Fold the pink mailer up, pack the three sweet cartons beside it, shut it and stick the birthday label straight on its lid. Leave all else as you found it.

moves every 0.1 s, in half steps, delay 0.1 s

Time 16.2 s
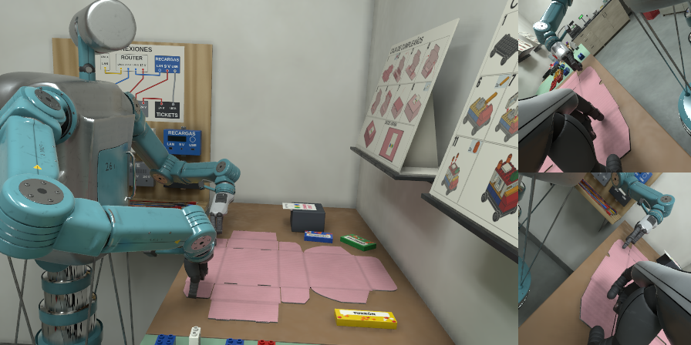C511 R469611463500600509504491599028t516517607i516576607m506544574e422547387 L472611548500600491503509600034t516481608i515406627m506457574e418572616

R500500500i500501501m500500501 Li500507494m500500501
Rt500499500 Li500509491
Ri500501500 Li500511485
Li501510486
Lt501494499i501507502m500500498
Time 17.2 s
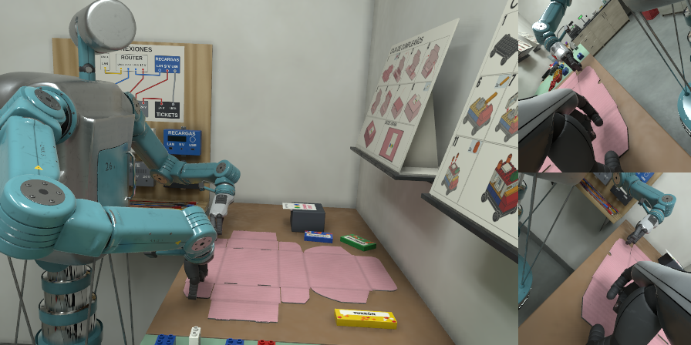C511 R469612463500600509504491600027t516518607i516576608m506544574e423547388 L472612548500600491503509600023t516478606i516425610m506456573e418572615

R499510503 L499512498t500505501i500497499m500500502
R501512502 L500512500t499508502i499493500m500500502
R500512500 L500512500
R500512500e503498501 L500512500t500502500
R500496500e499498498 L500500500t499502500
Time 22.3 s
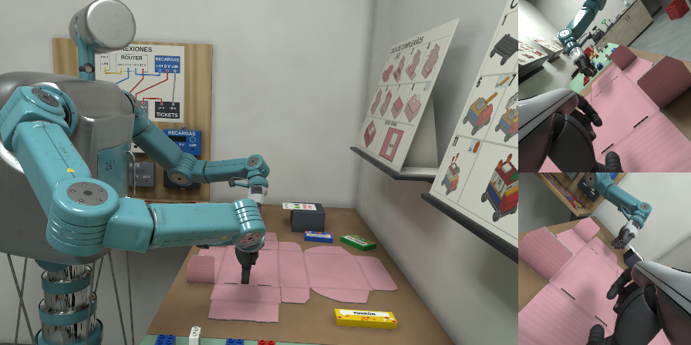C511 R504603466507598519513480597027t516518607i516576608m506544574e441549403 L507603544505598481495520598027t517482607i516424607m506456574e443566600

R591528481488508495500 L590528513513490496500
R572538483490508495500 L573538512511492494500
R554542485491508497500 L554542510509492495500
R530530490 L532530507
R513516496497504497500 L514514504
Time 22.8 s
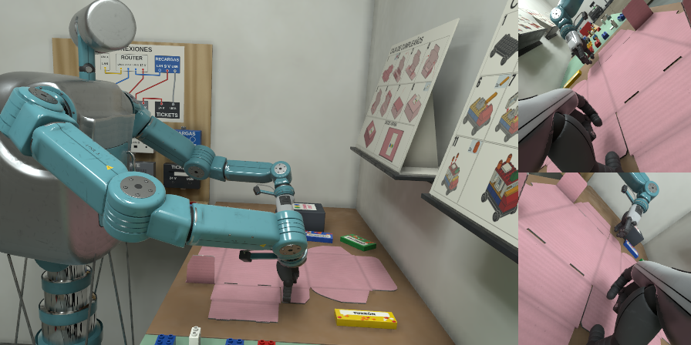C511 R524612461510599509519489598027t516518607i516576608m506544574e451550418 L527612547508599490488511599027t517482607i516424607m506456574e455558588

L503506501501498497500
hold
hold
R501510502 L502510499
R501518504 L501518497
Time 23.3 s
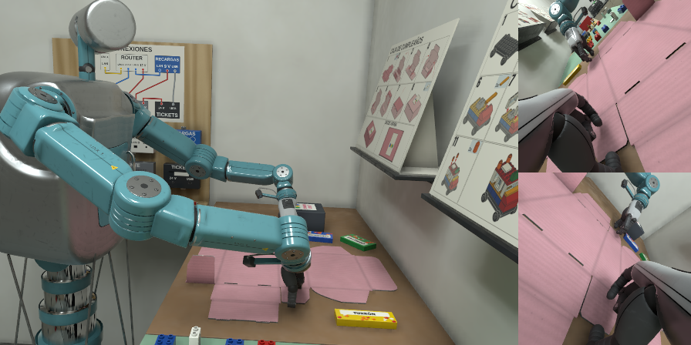C511 R525613461511599508520489597027t516518607i516576608m506544574e451551419 L528613548510599491487510599027t517482607i516424607m506456574e455559587

R501514510 L501512491
R502504514 L500506485
R502502514 L500506485t499500500
R501498510e504494499 L499502490498500501500
R499482509510498499500e498494488 L499484490489502499500
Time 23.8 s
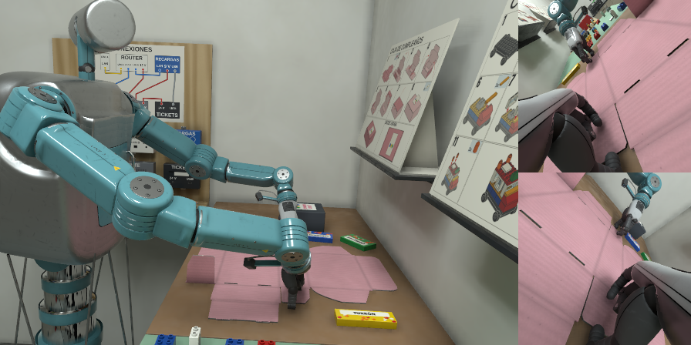C511 R525615463511599508520490597028t516517607i516576608m506544574e452550421 L528614546510599491487510599028t516483607i516424607m506456574e455559586

R499464509520498496500 L499466490482502497500
R500454513523498493500 L498456486477502495500
R500454519522496489500t501503499 L496456482477502493500t500497499
R498460526522496489500t501503498 L496460476476504491500t501497498
R498464532524496488500t501504498 L496464470477504488500t501496498
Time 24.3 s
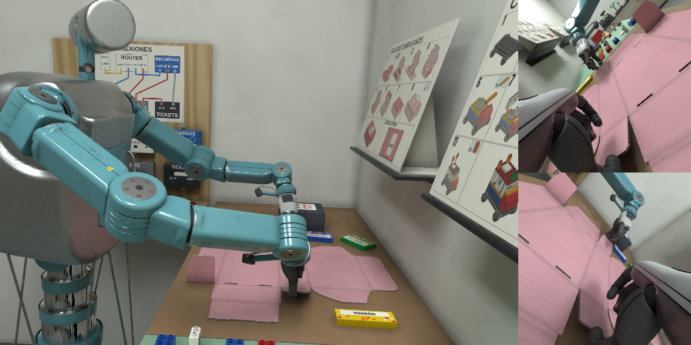C511 R525605465517596523517474595029t516516607i516576608m506544574e449551415 L528605543514596475489526596029t515484607i516424607m506456574e452561589

R499470536523496486500 L495470464477504488500
R498478540521496487500 L495478459477504488500t501497499
R498490547518498486500 L495490453479504488500
R498500553515498487500 L496502449486502488500
R500516559508498487500 L494518443492502488500t501502501
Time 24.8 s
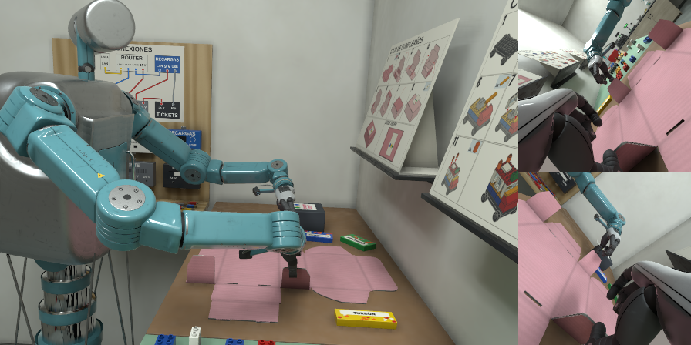C511 R525596475528587540510456589023t516521605i516576608m506544574e446555415 L527596534524588458497544590023t515478605i516424607m506456574e449565588

R501528561504498486500t502496502 L495530439496500487500t502504502
R503530560501500485500t501495502e497522522 L496532441496500487500t501505502
R498522553501500485500 L495522445497500484500t501503501
R496532541503500489500t500498501 L495534458496500489500
R500544527504500492500t500499500 L498542473496502493500
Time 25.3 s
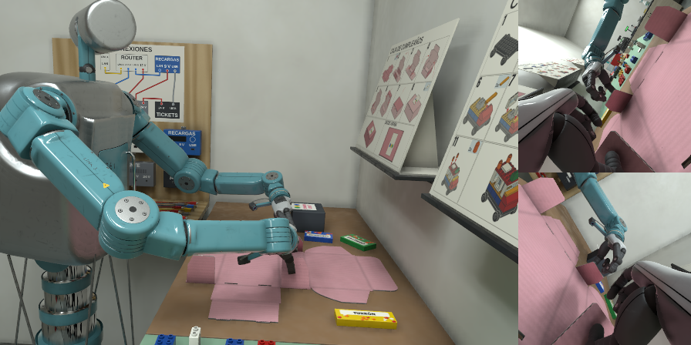C511 R525602490538582542503453588027t517518607i516576608m506544574e445562422 L527602519535583455503547588027t517483607i516424607m506456574e446571580

R502540514504498494500 L498538488494502496500t500501500
R499528504 L499528496
R500514500502500499500 L500516500t499501500
R499504496 L501506504
R498488482 L502490518
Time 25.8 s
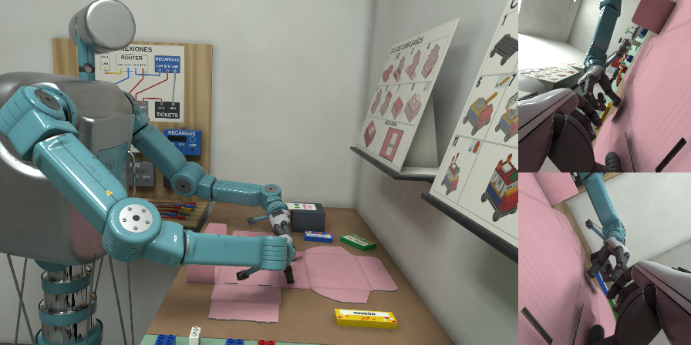C511 R526608493540580545501451587028t516517607i516576608m506544574e445564426 L526608516536580453505549587028t516483607i516424607m506456574e446572577

R499468465 L503470537t500501500
R497456446 L501458554
R495456432497500503500t499500500 L498458566503500503500t500499500
R487466428487500513500e496460441 L492466572513500513500e502480558
R477474430480500521500t500501500 L484472574521500519500
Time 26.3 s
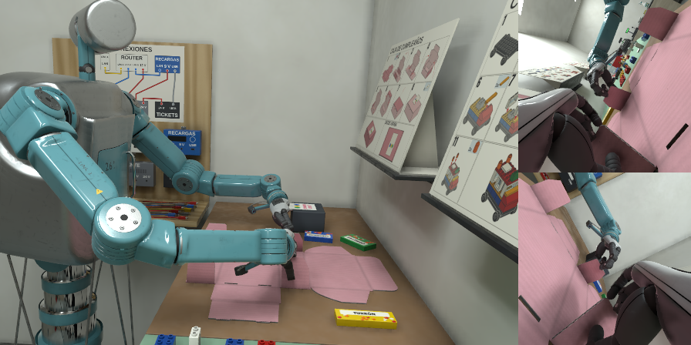C511 R525600479539582543503453588028t516517607i516576608m506544574e442559413 L526600529535582455503547588028t516483607i516424607m506456574e445570589

R463486426476498524500 L470486577526502521500
R452500423476496524500 L456500579526504523500
R443510420476494524500 L447510584526506523500
R436518420476492524500 L444520585524508524500
R438524425478492524500e477474461 L444524581522508522500
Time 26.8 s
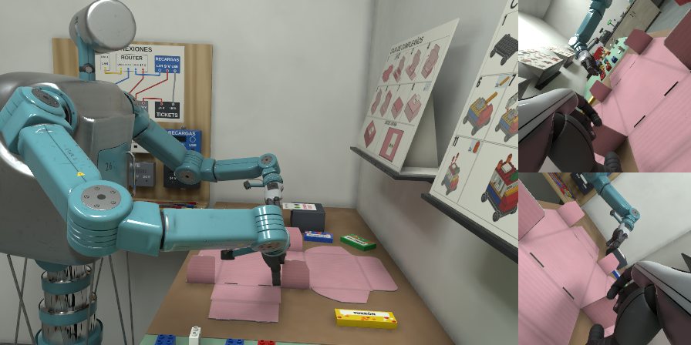C511 R512599458518595524508475596027t517518607i516576608m506544574e437550399 L515600552516596475499525597027t516482607i516424607m506456574e442565604

R442530432481492521500e480480471 L447530572521508520500
R453538446485494518500 L458540558518506515500
R464546459489494512500 L467546542512506511500
R477544474494494508500 L478544528506506506500
R487534485496496506500 L488534514504504505500
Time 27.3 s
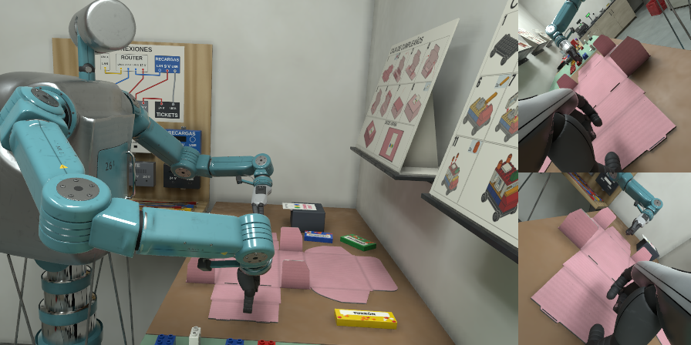C511 R498609442502599510504490599027t517518607i516576608m506544574e433548395 L503610568501599490502510599027t516482607i516424607m506456574e437564610

R492520494 L494518506
hold
R500500500
L500500500
hold
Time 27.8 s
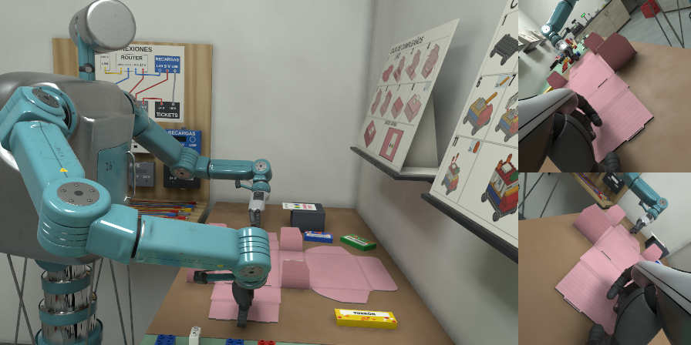C511 R497613441500600509504491600027t517518607i516576608m506544574e433549396 L501613570499600491504509600027t516482607i516424607m506456574e437565610

hold
R500510500 L501510497
R501518502 L501518496
R501514508 L501514489
R500504515 L500506485
R501502516 L499506484
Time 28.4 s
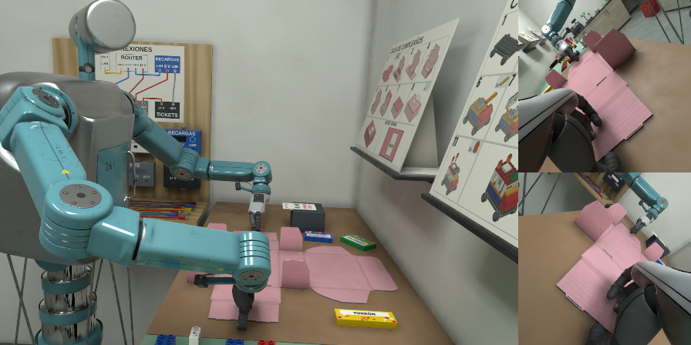C511 R497615442501600509504491600027t517518606i516576608m506544574e434550397 L501615568499600491504509600027t516482606i516424607m506456574e437565608

R502498512502500499500t499500500 L500502487
R501482508510500499500 L499484492492500501500
R501464508518500498500 L499466492481500500500
R499456511521500500500 L501456489477500499500
R499456517523498499500 L499456484477502501500
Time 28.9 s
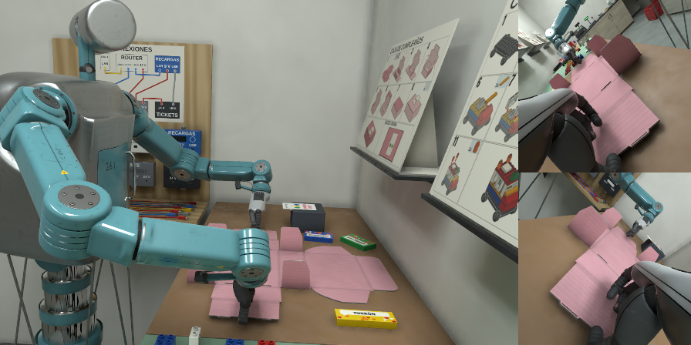C511 R497610444502599516504483599029t516516607i516576608m506544574e432550395 L501610566499599484503516599029t517484608i516424607m506456574e437565609

R500460525523498499500 L498460475477502501500t499496498
R502462531523498501500t500503498e500500500 L499462471477500501500
R501466535523498501500t499504498e503502503 L499468465475500502500t498495498
R500474540523498501500t499504498e502510508 L497476459477502501500
R500486546521500500500t499503499e502516512 L497486453480502502500
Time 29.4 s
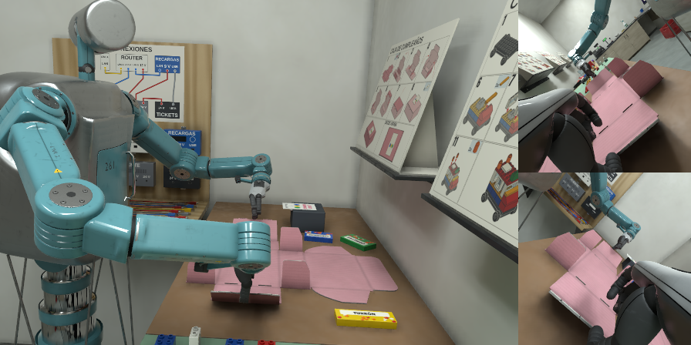C511 R497598450502594535503465594027t516518606i516576608m506544574e432550395 L501599560499594465503535593027t517482606i516424607m506456574e437566608

R501496550516500499500e504518513 L498498448484502503500
R503508554e508518518 L500510448
R502518552t500498501e511518520 L500520448496500501500t499502501
R501522544t500495502e510514518 L500522456t499506502
R501510529t500496502e508510512 L499508471t500504501
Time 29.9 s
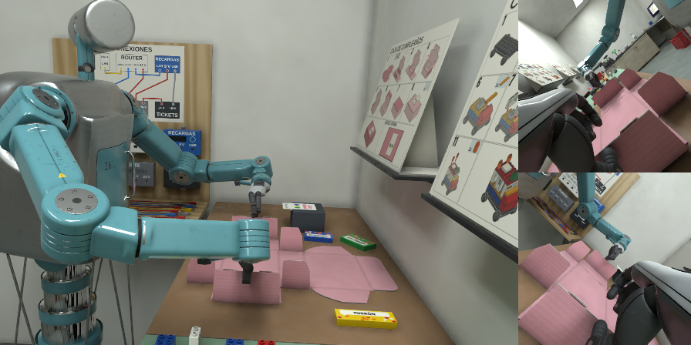C511 R498598463502590543503457590025t516520605i516576608m506544574e434553399 L501598547498590457503543590025t515480605i516424607m506456574e437570603

R497502490e500502500 L499502511t500503501
R497504453t501498501e492494488 L501504548
R498498435494500502500t501499500 L504498564506500500500
R498486442486500502500 L503488560514500498500t501500500
R498462469484500501500 L501472535517500486500
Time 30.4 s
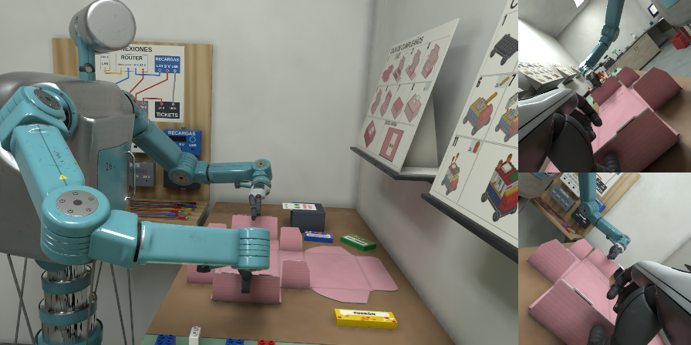C511 R497598455502591541504459591028t516517607i516576608m506544575e432550395 L501599555498591459503541591028t515483607i516424607m506456574e437567607

R499442498484500501500 L497458509514500477500t501499500
R502448512489500499500t500501500 L494452489509498470500
R502466512496500499500 L496454482504498467500
R500484506498500501500 L498472488502500480500
L499490496
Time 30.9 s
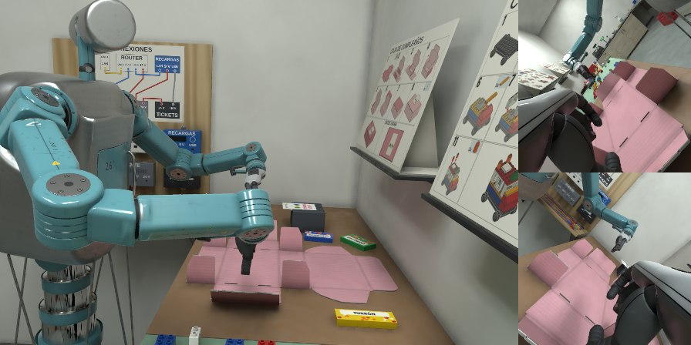C511 R497587454502595531503469595027t516518607i516576608m506544575e433545393 L501588556521593468511530595027t516482607i516424607m506456574e432566613

hold
hold
L500500500
L500500500499500498500t501501503i500497505m500500504
Lt502509513i500488515m499497521
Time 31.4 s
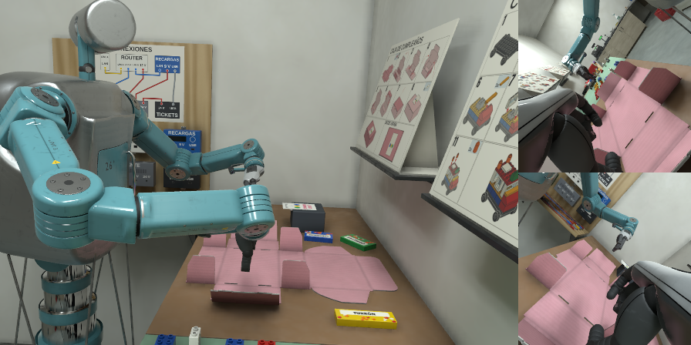C511 R497587454502595531503469595027t516518607i516576608m506544575e433545393 L501587556522592468511530595028t516483607i516423609m506456575e431566613

L500500500500500500500t500519516i502477516m498475542
Lt496526512i503476510m498452544
Lt498521505i505485503m499442529
Lt500511501m500465511
Lt500504499i502499500m500481500
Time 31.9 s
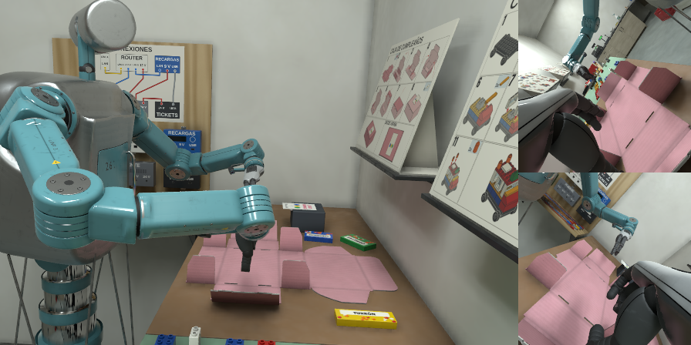C511 R497587454502595531503469595027t516518607i516576608m506544575e433545393 L501587556522592468511530595096t516511623i520395624m504401626e431566613

Li501499500m500492499
hold
Lt500501500
Ri500501501
Rt501498505i500505507m500500506
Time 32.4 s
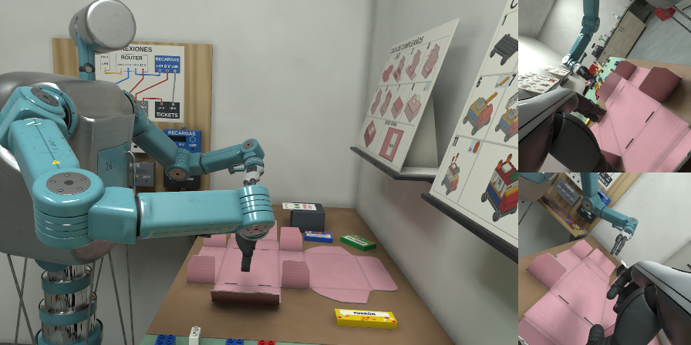C511 R497587454502595531503469595027t516518607i516576608m506544575e433545393 L501587556522592468511530595096t515513623i521394624m504394625e431566613

Rt502489514i501515515m499506525
Rt501479516i502524515m498531545
Rt497474510i504523508m499555542
Rt499481503i503509502m500555525
Rt499490500i502501501m499531506
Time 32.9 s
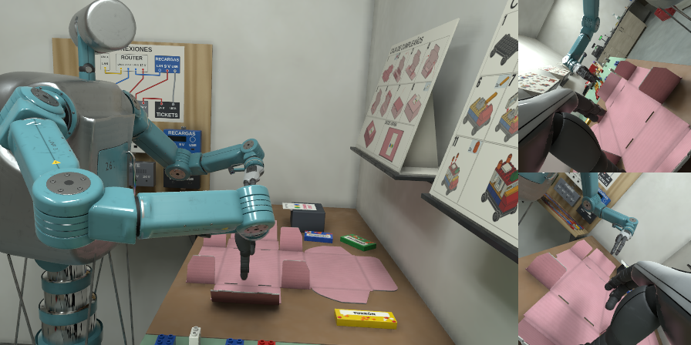C511 R497587454502595531503469595091t516492623i520604624m505591625e433545393 L501587556522592468511530595096t515512623i521394624m504394625e431566613

Rt499496500i501502500m499516500
hold
hold
R501498504t500502501i500498501m500499500 L499500498t500499500m500501500
R498494520498506501500 L492498494503500497500t500497501i500502501
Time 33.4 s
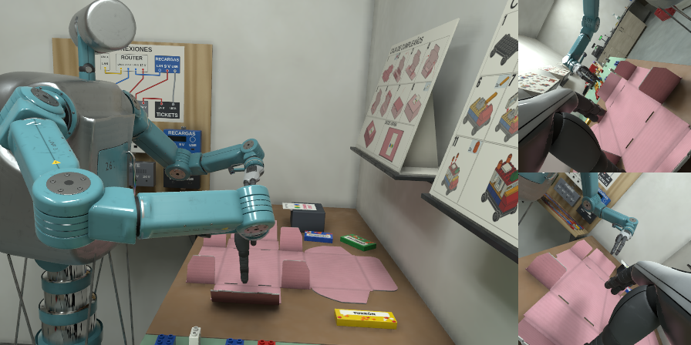C511 R497587455502595531504469595096t515488623i521605624m504606625e433545393 L501587556522592468511530595096t515512623i521394624m504394625e431566613

R496490539494512502500t500505501i500497501 L481498487506498494500t500491503i500506502m500503501
R496490545492516502500t500503501i500497501 L476496485506498492500t500496501i500504501m500505500
R496490547492516502500t500511503i500492502m500495500e508486498 L476496485506498492500t500494501i500503501m500501500e480500517
R496490547493516504500t500504500i500496500 L477496486506498494500t500486502i500507502m500504500
R496490547493516504500t500503500m500495500 L476496485506498494500t500497500i500500499m500503500
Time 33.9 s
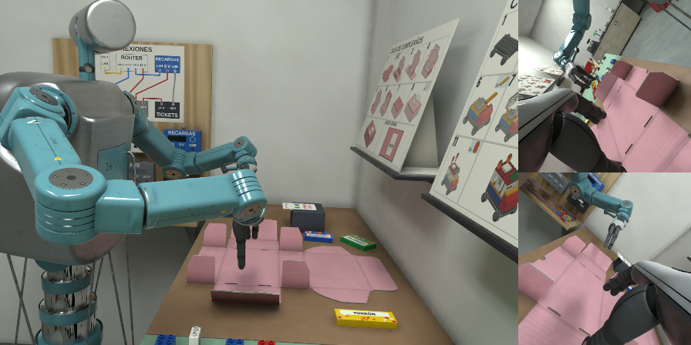C511 R496585466503597524517475595086t515498626i521597627m504601625e434542393 L496586553528592474511523597088t516502625i521402627m504398625e427567616

R496492547495514504500i501499499m500495500 L476496485506498492500t500499499i500499499m500505500
R496496547494514502500t500502499i500497499m500495500 L476498485506498492500t500503498i500500498m500504499
R498502547492516502500i500496500m500495500 L475498483508496493500t500499499i500503498m500505500
R500506546492516502500t500503500i500496500m500495500 L475500481508496493500t499496500i500504498m500505500
R500512544495516504500t500505500i500495500m500495500 L477502480506498494500i500501499m500505500
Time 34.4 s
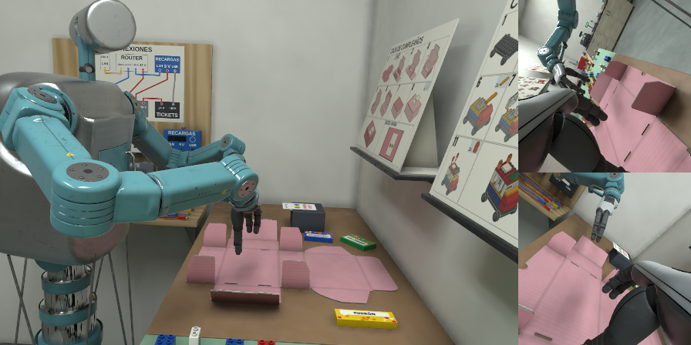C511 R496584478503598517531483593079t515499624i521593625m504593625e439541396 L489585548535592482509516598078t515499624i521407625m504405625e423567618

R501514544495516504500t500506501m500499500 L474504479506498494500t500495500i500505500m500505500
R502518546492516502500t500517500i500490500m500496499 L474506477508496493500t500496500i500506500m500505500
R502518546492516502500t500502500i500496500m500495500 L476506476508496493500t500496500m500505500
R501518544492516502500t500501499i500496500 L476508476508496493500t500496500i500505500m500505500
R501518544492514502500t500501499i500496500m500495500 L473510475508496493500t500496500i500505500m500505500
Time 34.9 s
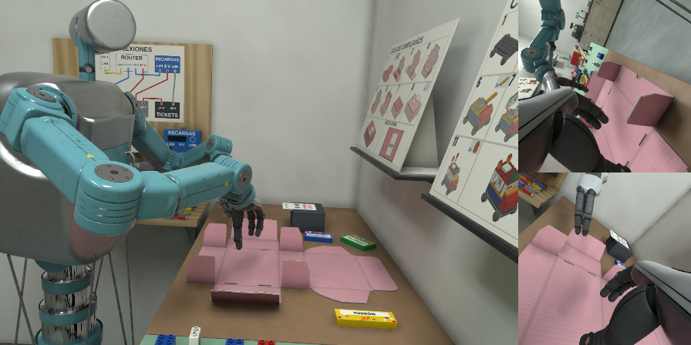C511 R496589490502599511546490588063t515508625i521585625m504587625e445543404 L483587542542590490507508599065t515493625i521414625m504413625e420569617

R502518546492514502500t500503500m500495500e524504536 L474510477506496494500t500496500i500505500m500505500
R501518544492516502500t500504500i500495500m500495500 L476510478506498494500t500496500i500505500m500505500
R501518544494516502500t500504500m500495500 L477514482506498494500t500496500i500504500m500505500
R501522544493516504500t500504500i500495500m500495500 L481520485506498494500t500496500i500505500m500505500
R502524539493516504500t500504500m500495500 L482524489504498492500t500496500i500505500m500505500
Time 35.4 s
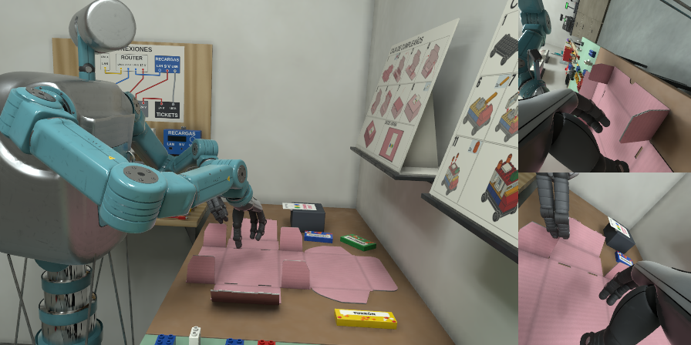C511 R497594502499600504558497581051t515514624i521579625m504580625e451546415 L477591537547588497504501600052t515487625i521421625m504420625e417573615

R502526531492516502500t500504500i500495500m500495500 L486526494501498491500t500496500i500505500m500505500
R500532521492514502500t500504500i500496500m500495500 L487530498499500492500t500496500i500504500m500505500
R500538515492514502500t500504500i500495500m500495500 L489532499499500492500t500496500i500505500m500505500
R501544508492516502500t500504500i500496500m500495500 L490534501501500491500t500496500i500504500m500505500
R501544502494516502500t500504500i500496500m500496500 L490532501501500491500t500496500i500504500m500504500
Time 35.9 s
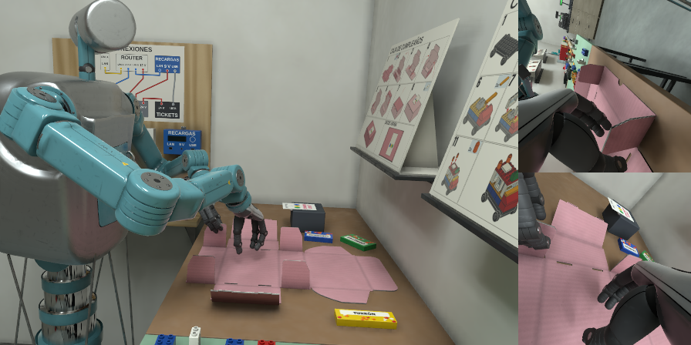C511 R497604507496600497569505572038t515519624i521571625m504572625e453551424 L474599537554584498504500600038t515482625i521429625m504428625e409575616

R500532500496510501500t500504500 L492522501500500494500t500495500
R500518500498504501500i500497500 L496512499499500496500t500495500
Rt500509498i500494498m500497499 Lt500495499i500503499m500502499
Rt500502500i500501500m499500500 Lt500498500i501500500m500501500
Ri500502500 Li500499500
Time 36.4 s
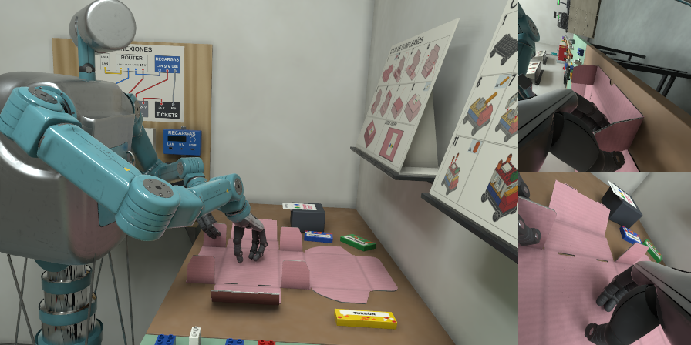C511 R497608507496600495573506568025t515527624i521566624m504568625e453553426 L473602537557582498504500600028t515475624i521432625m504431625e405575616

Rm500501501
Lm500499500
R500504500 L501500496
R500508500t500503500i500498500m500497500 L500500494t500497500i500502500m500503500
Rt500506500i500496500m500494500 Lt500494500i500504500m500505500
hold
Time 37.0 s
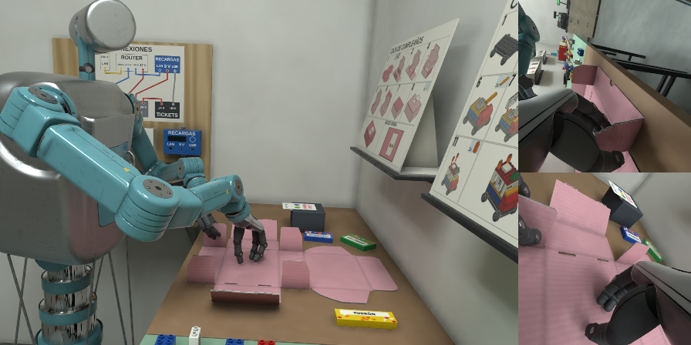C511 R497609507496600495573506569028t515526624i521568625m504568626e452554426 L473602536557582498504500600028t515474625i521431625m504432625e406576615

Rt500505500i500496500m500494500 Lt500495500i500504500m500505500
Rt500504500i500496500m500494500 Lt500496500i500504500m500505500
Rt500504500i500496500m500494500 Lt500495500i500504500m500505500
Rt500504500i500496500m500494500 Lt500495500i500504500m500505500
Rt500504500i500496500m500494500 Lt500495500i500504500m500505500
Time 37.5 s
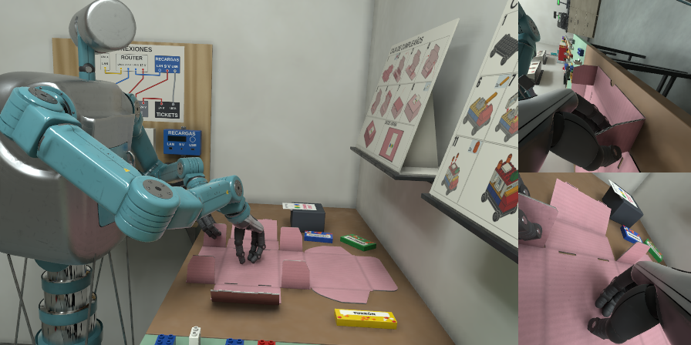C511 R497609507496600495573506569012t516533624i521562625m504558626e452554426 L473602536557582498504500600013t515467625i521438625m504440625e406576615

Rt500504500i500496500m500494500 Lt500495500i500504500m500505500
Rt500505500i500496500m500495499 Lt500495500i500505500m500505500
Rt499505500i500496500 Lt500495500i500505500m500505500
Rt499505500i500495500 Li500505500m500505500
Rt500504500i500495500m500499500 Lt500500499i500505500m500500499
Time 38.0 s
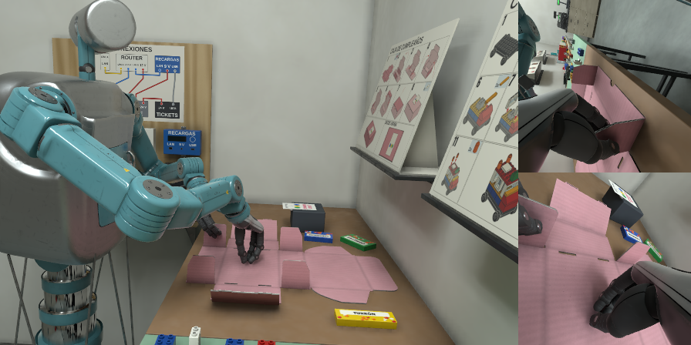C511 R497609507496600495573506569000t515540625i521556625m504551625e452554426 L473602536557582498504500600001t516461625i521444625m504446626e406576615

Rt500503500i500495500 Lt500496499i500502500m500502499
Rt501507497i500496498m500498499 Lt501485495i500506497m500504497
Rt502518493i499490495m500494497 Lt502475490i499512494m500508496
Rt502520492i499489495m501493497 Lt503469486i499517492m501511495
Rt501510497i500494498m500497499 Lt503471486i499517492m501511495
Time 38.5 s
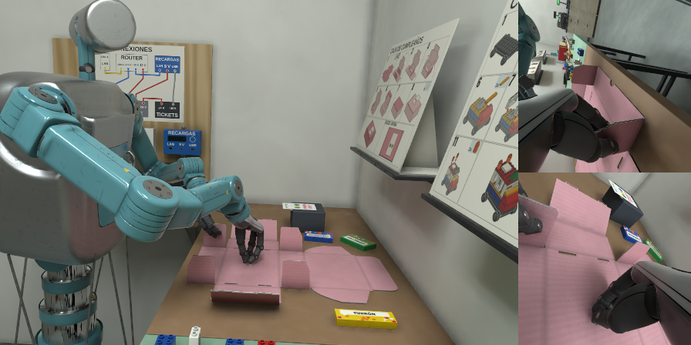C511 R497609507496600495573506569000t515544624i521552625m504549624e452554426 L473602536557582498504500600000t515459624i521447625m504447625e406576615

Rt501502499i500499499m500500501
Rt500501499i500499499
hold
Ri500498500m500499499
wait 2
Ri500498499
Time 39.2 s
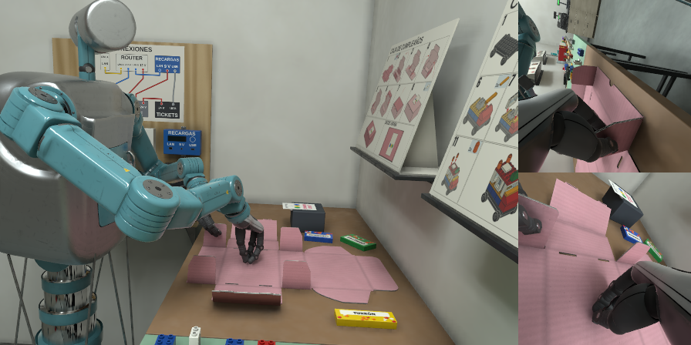C511 R497609507496600495573506569000t515543624i521553625m504549625e452554426 L473602536557582498504500600000t515459624i517447625m505447626e406576615

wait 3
R500504500
R500518500
R500530500t501504500i499497500 L502498499501500502500
R497530499t501503499i500499500 L508494499500500515500
Rt502514495i499494497m501497498 L516490499501500529500
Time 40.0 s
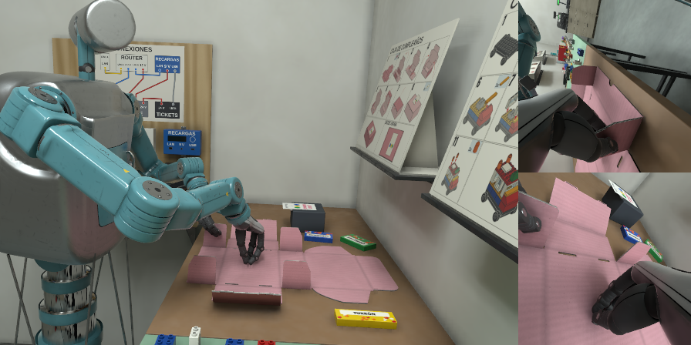C511 R497610508497600496573505569000t514542624i521551625m504549625e452554427 L473602536555583498504500600000t515459624i517447625m505447626e408575615

R497530497497502503500t504524490i499488494m501493497 L523490499502498537500e562500478
Rt504529486i498484492m501492495 L523490499502498537500e563500473
Re498504501 L525492500502500537500e561494474
Ri498486493 L530492501500500538500t502472486i503518491m500511494e560490472
L532494500500498538500
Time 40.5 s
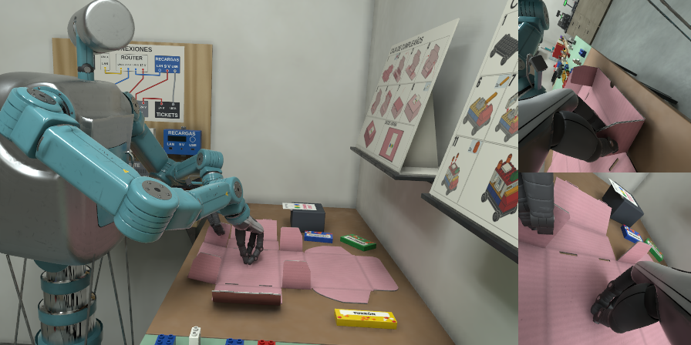C511 R497610508496600495573506568000t514546623i523548624m504548624e453554427 L476600536525597499504500600000t515459625i517447625m505447625e424574609

L531494498502498537500
Ri501486493 L531496498502500539500t502471486i502516492m500510495
L533500498502500539500
L533504498502498537500
L534506500501498535500i500515493m501509496
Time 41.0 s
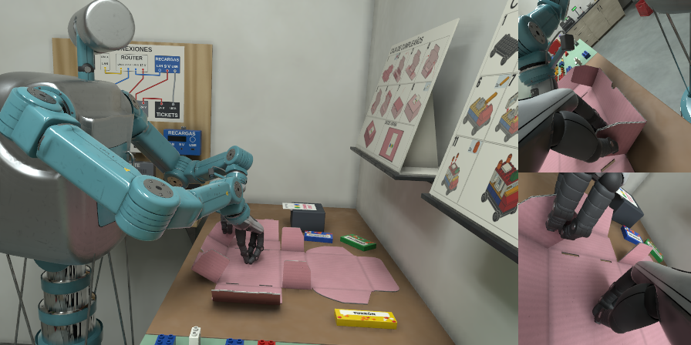C511 R497610508496600496573506568000t513546623i521549624m504549624e453554427 L482599535490600500504500600000t515460625i520448624m503448625e439570599

L534510500502498527500
L531514498500498515500
L529518499500500506500t502471486i503517492
L528522502
L525526500
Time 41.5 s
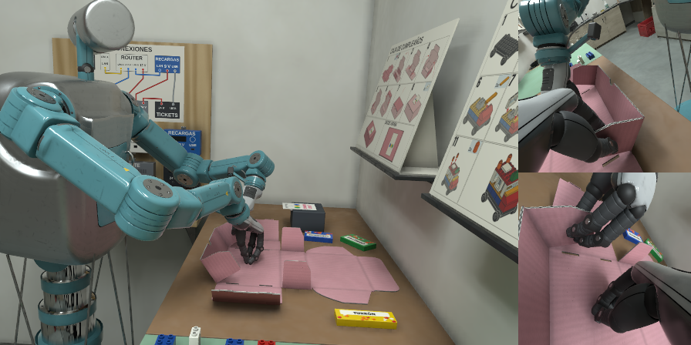C511 R497610508496600496573506568000t513546623i521549624m504549624e453554427 L488600535473596500504501600000t515459624i518448624m503447626e446567593

L523530501502498499500t500472486i500515493m502510494
L521534501
L517534501t500478491i501511495m501508496
L511526501t501493498i503505499m500503499
Lt501501500i502500500m499500500
